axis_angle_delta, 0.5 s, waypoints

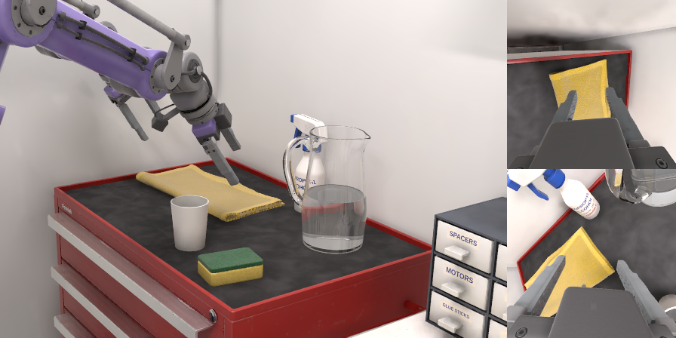R 571 83 915, 59 14 -79, -51 -70 -50, 80. L 561 394 918, 53 3 -85, 84 5 53, 45. Camera -253 -1147 1350, 55 78 -29, 82 -57 2

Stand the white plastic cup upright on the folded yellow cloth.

right position: -11.7 -4.9 2.1; rotation: -0.51 -0.05 0.86 43.9
left position: -6.6 -0.8 5.5; rotation: -0.10 1.00 0.00 8.0
